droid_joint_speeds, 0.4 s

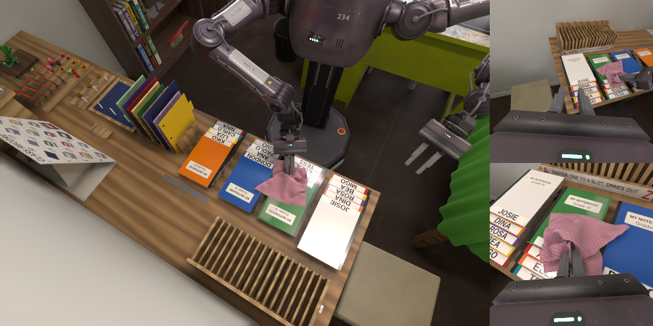R joints 96 22 -116 108 -40 -39 -39, 529 26 45, 63 28 -73, 40 -92 0, 4. L joints 43 119 -47 129 -22 15 -81, 472 356 236, 70 -35 -62, -44 -90 1, 24. Torso joints 622. Base. Camera 929 99 950, -37 -23 -90, -40 92 -8

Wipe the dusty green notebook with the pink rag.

[0.04, 0.03, -0.08, -0.30, 0.21, 0.27, -0.26, 1.00, -0.01, -0.01, 0.00, 0.00, 0.00, 0.00, 0.00, 0.78, 0.001, 0.000, 0.000, 0.000]
